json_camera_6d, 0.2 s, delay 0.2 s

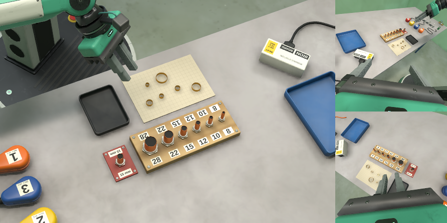R -85 -88 1193, 45 66 60, -44 75 -50, 22. L 207 -406 1360, -32 94 14, -94 -33 6, 110. Camera 1190, 7 -51 -86
{"right": {"position": [-0.085, -0.088, 1.193], "rotation": [0.780, 0.041, -0.625, -0.437, 0.751, -0.496], "gripper": 0.022}, "left": {"position": [0.207, -0.406, 1.360], "rotation": [-0.099, 0.111, -0.989, -0.943, -0.326, 0.058], "gripper": 0.110}}

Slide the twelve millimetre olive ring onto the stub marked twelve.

{"right": {"position": [-0.018, -0.088, 1.264], "rotation": [0.826, 0.126, -0.549, -0.438, 0.757, -0.485], "gripper": 0.022}, "left": {"position": [0.207, -0.406, 1.360], "rotation": [-0.099, 0.109, -0.989, -0.943, -0.327, 0.059], "gripper": 0.110}}
